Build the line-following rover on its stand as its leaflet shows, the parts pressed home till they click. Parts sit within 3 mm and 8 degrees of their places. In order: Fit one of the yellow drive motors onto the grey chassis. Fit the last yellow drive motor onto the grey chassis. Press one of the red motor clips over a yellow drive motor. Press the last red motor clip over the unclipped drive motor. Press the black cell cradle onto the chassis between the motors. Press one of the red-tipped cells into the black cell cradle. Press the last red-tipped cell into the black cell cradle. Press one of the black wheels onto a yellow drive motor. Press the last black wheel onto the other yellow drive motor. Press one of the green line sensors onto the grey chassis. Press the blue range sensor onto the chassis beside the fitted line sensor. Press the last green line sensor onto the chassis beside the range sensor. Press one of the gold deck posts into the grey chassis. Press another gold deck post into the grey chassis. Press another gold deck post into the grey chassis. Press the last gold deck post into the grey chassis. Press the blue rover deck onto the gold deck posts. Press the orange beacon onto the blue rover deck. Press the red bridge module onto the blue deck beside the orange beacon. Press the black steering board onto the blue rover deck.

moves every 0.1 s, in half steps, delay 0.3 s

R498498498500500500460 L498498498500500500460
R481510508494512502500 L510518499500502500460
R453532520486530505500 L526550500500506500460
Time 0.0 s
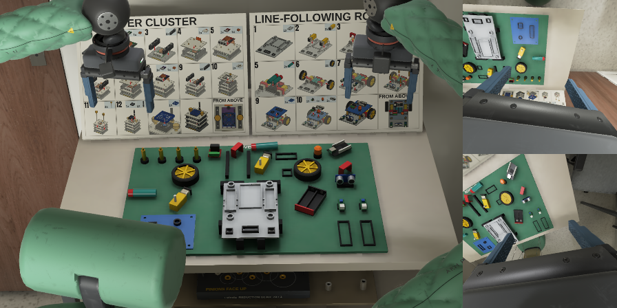C539 R563725566500600500598500479110e618691454 L434725566500600500402500521110e315691532

R423554536475550510500e455488586 L544586503500512500460e537526541
R403564548469566516500e446492601 L559606505500518500464e548530548
R392566553466576523500e450504600 L564618503500522500500e556538556
R395560548470580528500e464522585 L562620501500522498500e554546556
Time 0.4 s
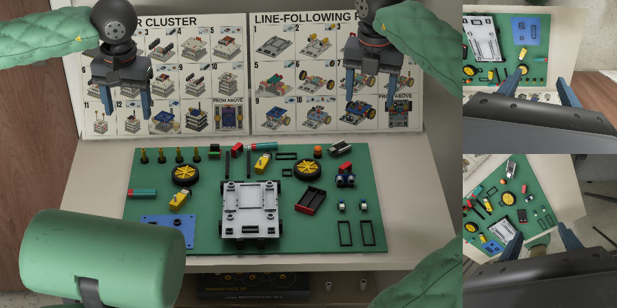C539 R557729569497600493594501465070e615691458 L438731566500600500403500524070e316692534

R399558546475580534500e479534566 L554622498502522498500e550552552
R403558546479580538500e494544549 L544624497502520498500e546556549
R406564549485582541500e507554536 L532618498500518498500e537558543
R410570553491580541500e516558523 L516600499500512500500e525552532
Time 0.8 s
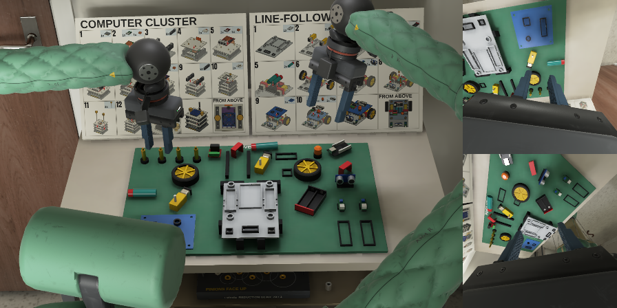C539 R535744580472594478561500421070e606691475 L451757568500600499408500539034e326699544

R416584553497580544500e525566512 L506568498500508500500e516540523
R426596552503582544500e531570506 L500528498
R449596540507572538500e530568502
R470590524510554529500e524562502
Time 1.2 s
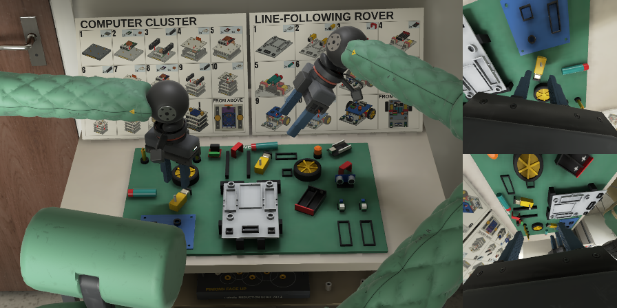C539 R516758590439579494509500400070e607699481 L457781568500600500413500549034e333708552

R489564513509534517500
R496528504505516508500 L498498500
R498502500502504502500
hold
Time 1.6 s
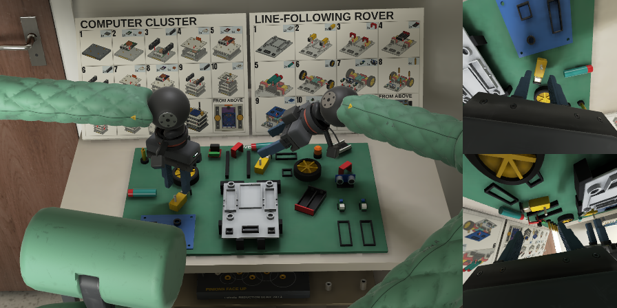C539 R506778598426562528464499407070e613710480 L457782568500600500413500550034e333710552

hold
hold
hold
R498494496 L498494496
hold
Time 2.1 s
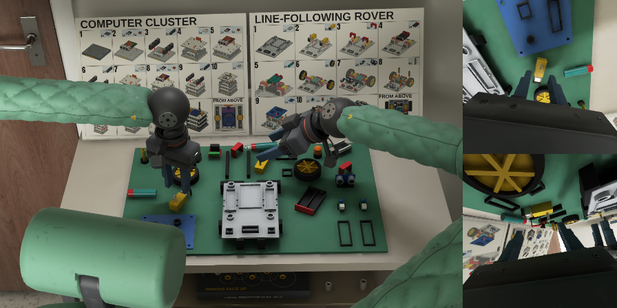C539 R506780598426560531461500408070e614712479 L457782568500600500413500549034e333710553

hold
hold
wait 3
L498498498
hold
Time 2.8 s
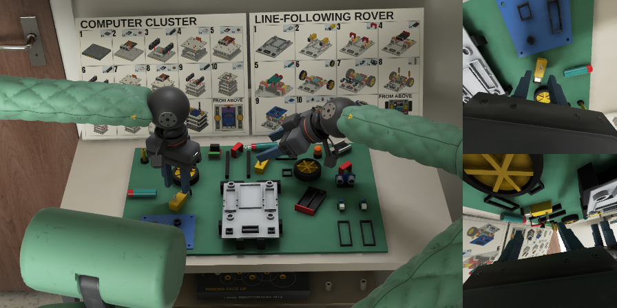C539 R506780598426560531461500408070e614712479 L457782568500600500413500549034e333710552

hold
R498514498 L498514498
R496532496 L498530498502502498500
R498544498 L498542498
R498542498 L498540498
R498528498 L498528498e509516509
R498514496 L498514498
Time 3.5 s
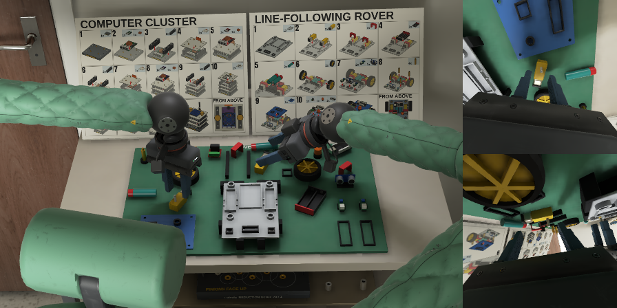C539 R506784598426560531461500408070e615714480 L457786568501600500413500550034e333712553

hold
R498498498500502498500
R498496500500502498460 L498498498500500500466
R498496500500500500460
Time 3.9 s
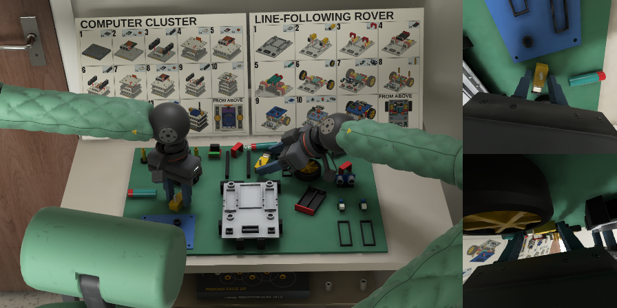C539 R506790598426560531461500408070e615717481 L457792568501600500414500550034e333715554

R500498498500500500460
R500498498500500500490
R498498498500500500490
R498498498500500500490
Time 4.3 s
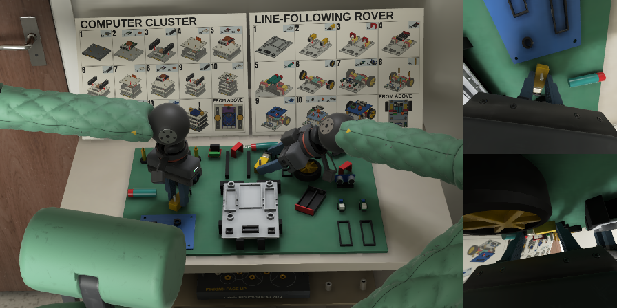C539 R506790598427560532460500408063e615717481 L457792568501600500414500550021e333715554

hold
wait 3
R498470498 L498470498
R500446498500502498500 L500448498500496500500
R502446494495518488500e480438496 L502454498500478500500
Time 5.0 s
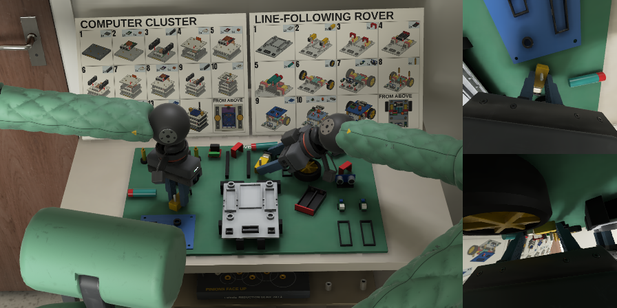C539 R506790598427560532460500408063e615717481 L457792568501600500414500550021e333715554

R503466488488536481500e460398497 L506480498500458500500e516484501
R505476486486546477500e436368499 L506494500500446500500e520486504
R507482481484548477500e414356503 L506498500500442500500
R508484479480550477500e392352506 L508498499500440500500
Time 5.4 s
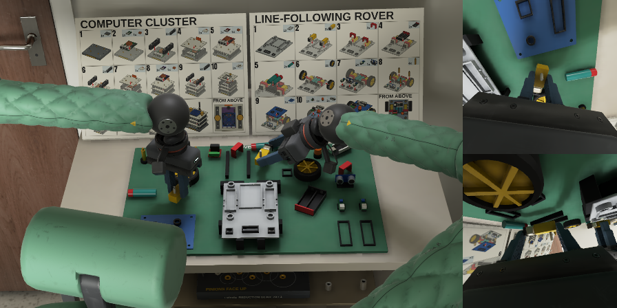C539 R507784598428561533459500409063e614710479 L457786568500600500412500548021e333712553

R508484477476552480500e380362509 L510498499500438500500
R510486475474556480500e393396512 L508498499500436500500
R510488471473556482500e417434516 L508498497502434498500
R511490467469562484500e446468522 L510498497502428498500
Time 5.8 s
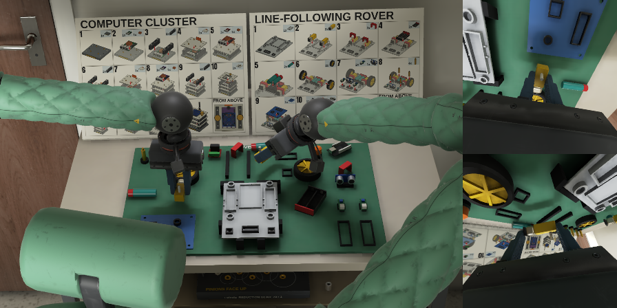C539 R508779594455576546429500430063e598679476 L459785568500600500400500505021e336708553

R511490463463568489500e476502532 L512498497500420500500
R509492459459572493500e509538541 L512502499500416500500
R507490457456574497500e534564548 L512500499500412500500
R505492456456574503500e550586548 L510500499500412500500
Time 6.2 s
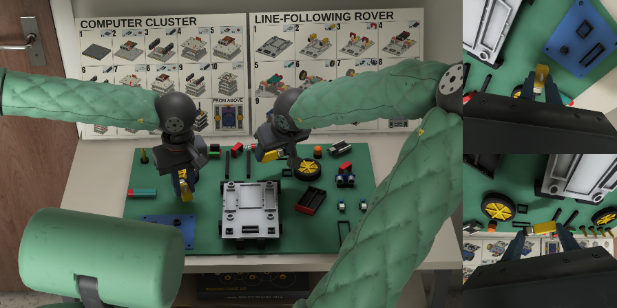C539 R511777589484589542406500465063e580661475 L461785568501600501410501457021e338704552

R500492454457574509500e562604547 L512498497500412500500
R498492452459574515500e563606539 L512500497500412500500
R496490454462572521500e544572523 L510498497500412500500
R494492454464574525500 L510500497500410500500
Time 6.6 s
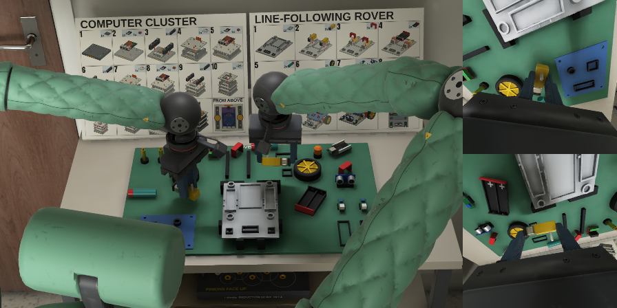C539 R512775581503598517401500516063e585670481 L463786568500600500451500413021e342699551

R489490457468572529500 L508498497500414500500e530478498
R489492459474572532500e557562482 L508500497500414500500e530476498
R489494461479572536500e572576468 L510500497500414500500e532476496
R491500463481574540500 L512504499500410500500e534478497
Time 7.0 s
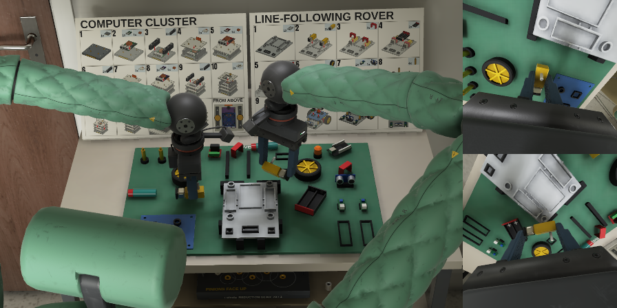C539 R512774572491599490423499564063e595683483 L466786568500600500513500401021e347693550

R491502465487572541500 L510504499500412500500e534478495
R490512471493562537500 L508504497500412500500e536476495
R491524483498546526500 L508506497500414500500e538476495
R491524493499528516500 L506508500500422500500
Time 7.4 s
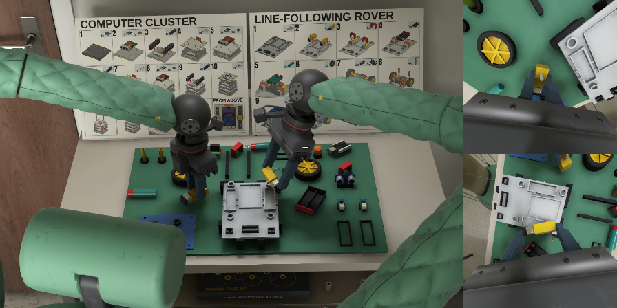C539 R510774564461591487466499594063e609694474 L468787568500600499569500427021e352686548

L502514500500438500500
R498502500 L498514500500458500500
L498510498
R498496498500500500500 L498508498
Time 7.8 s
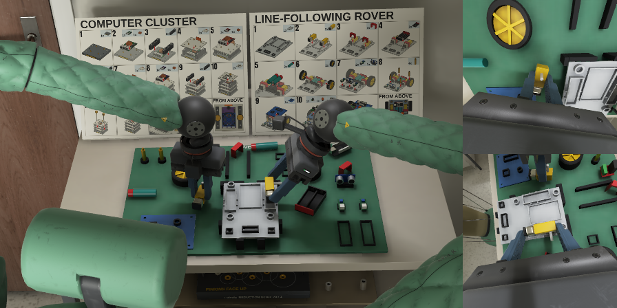C539 R509778560441581501501500600063e618701464 L470789568500600499598500479021e358679545

hold
hold
hold
hold
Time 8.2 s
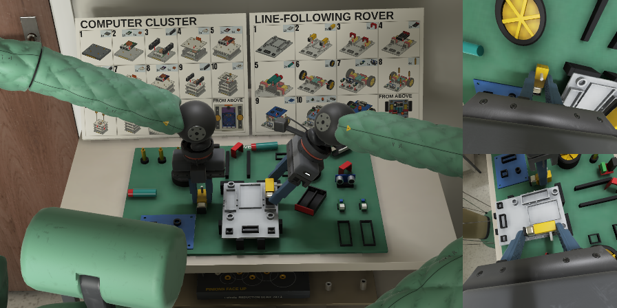C539 R509779560440580501502500600063e619702464 L470792568500600499600500498021e360678545

L498498498
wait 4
R498502498
R498508498
R498512498
R498512498
R498512498
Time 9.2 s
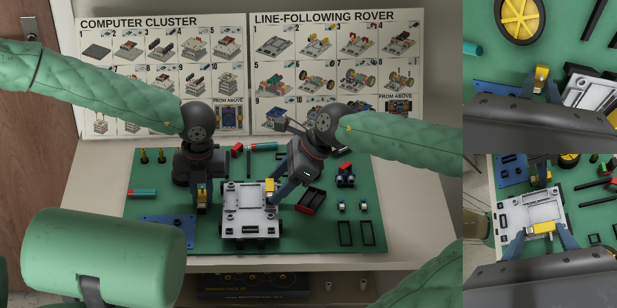C539 R509779560440580501502500600063e619702464 L470792568500600499600500498021e360678545

R498510498
R498506498
hold
hold
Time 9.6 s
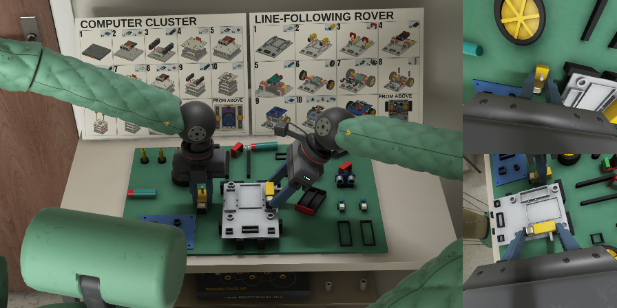C539 R509782560440580501502500600063e619703465 L470792568500600499600500498021e360678545

L498498498500498500512
R498498498
hold
hold
R496498498502500500510
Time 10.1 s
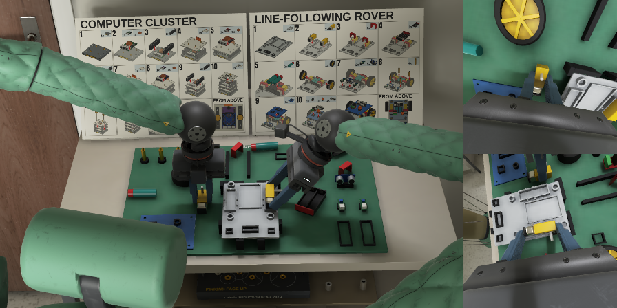C539 R509783560440580501502500600063e619704465 L470792568500600499600500498021e360678545

hold
R498498498
hold
R498492498 L498492498
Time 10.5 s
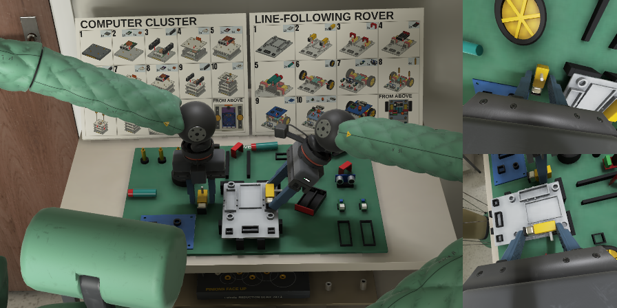C539 R509783560440580501502500600063e619704465 L470792568500600499600500498033e360678545

R498470498 L498458498
R502448500500496498500 L498428498500506500540
R523452510501468490500 L500438494492530501540e490510505
R548472522503438482500 L501470492482558503540e500542528
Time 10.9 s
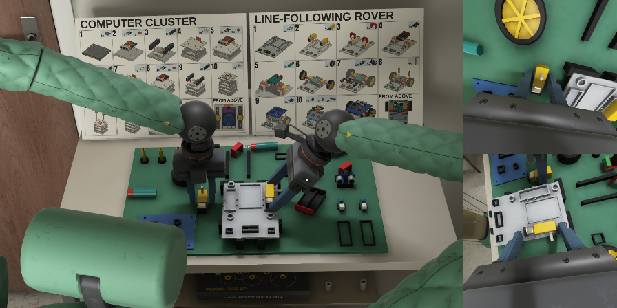C539 R509782560440580502502499600073e619704464 L470791568500600499600500498033e360678545

R561490533504422478500 L504492496476574506500e515558543
R563498533506416477500 L502496496477578510500
R558498530510416479500 L501492492479578514500
R558496526515414481470e462500559 L499490488481580516500
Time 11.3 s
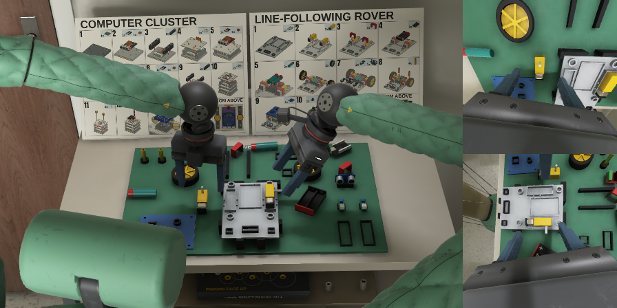C539 R516774563449585487473499596073e617702468 L471781567497600492596500471076e357678545

R556496526519416482500e466498549 L499490490485578517500
R554498530521414484500e473502542 L498492494487580519500
R553502534521416488500e483510533 L500494498490578523500
R553504538523416490500 L500496502492576523500
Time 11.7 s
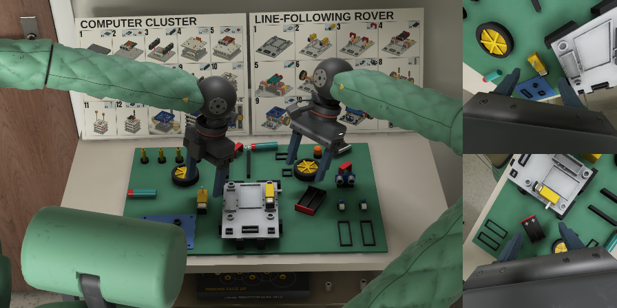C539 R528774570474592471423499564073e610702479 L471780566480596483564500424076e363687551

R551506538524418494500 L502502502495562518500e555508508
R551504538524416498500 L500506502499546514500
R551506540524418504500e518534497 L498506498501524508500
R551514542525418506500e522540494
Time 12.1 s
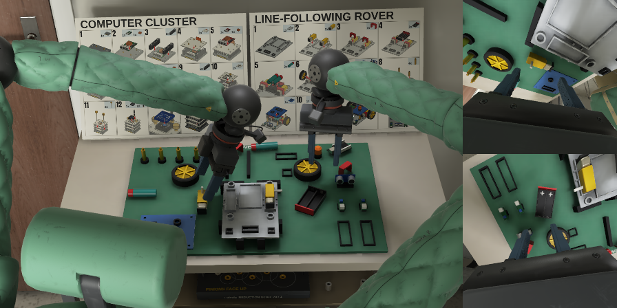C539 R540775578498598478400499508043e607702483 L472780566458591494514500401076e374688554

R539522535519432507500e520544498
R526530524515446507500e516544503
R511522511508470503500
R502506502
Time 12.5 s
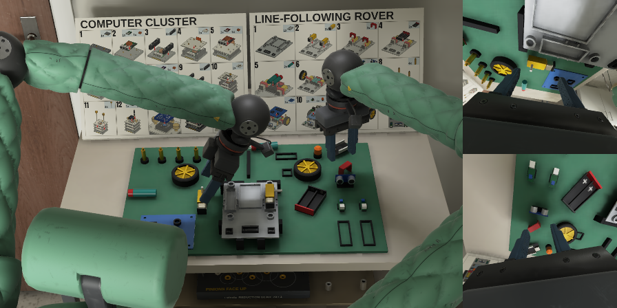C539 R550778587502600495413500451043e612708480 L472781566453588500499500400076e379688554

hold
R498494498500500500500
R498496498
hold
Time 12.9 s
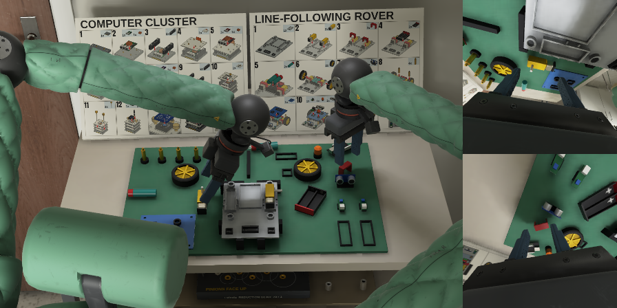C539 R553782589500600500423500436043e615713479 L472781566453588500499500400076e379688554

L498498500
hold
hold
hold
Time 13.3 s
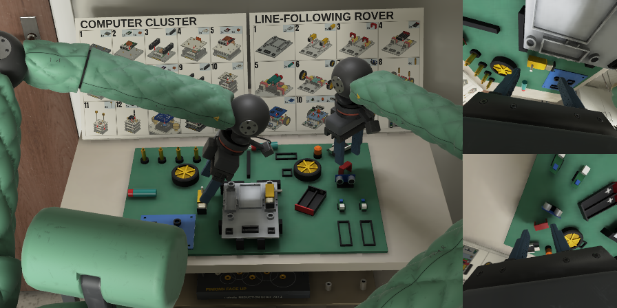C539 R553782589500600500423500436043e615713479 L472781566453588500499500400076e379688554

hold
L498514496502504500500
L500534496
L500546496
L498546498
